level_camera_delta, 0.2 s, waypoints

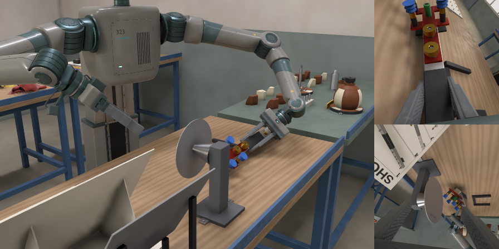R -155 346 986, 68 67 31, -44 3 90, 100. L 241 602 1441, -80 53 -27, -59 -67 45, 43. Base. Camera 648, 0 33 94, 100 1 0

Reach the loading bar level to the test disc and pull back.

R500500500500500500500 L505485495521500528490 B500500500
